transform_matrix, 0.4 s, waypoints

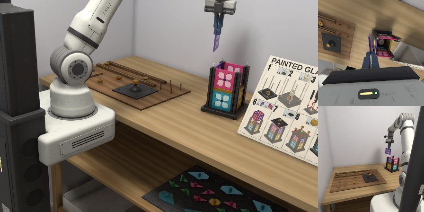R 625 -171 306, 0 0 -100, 39 -92 0, 3. Base. Camera -669 -1005 626, 70 60 -39, 67 -74 6
matrix: 0.922 0.387 0.003 0.625 0.387 -0.922 0.005 -0.171 0.005 -0.003 -1.000 0.306; gripper: 0.003
base: 0.000 0.000 0.000

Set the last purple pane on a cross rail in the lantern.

matrix: 0.973 0.230 0.005 0.622 0.229 -0.973 0.007 -0.279 0.006 -0.006 -1.000 0.294; gripper: 0.000
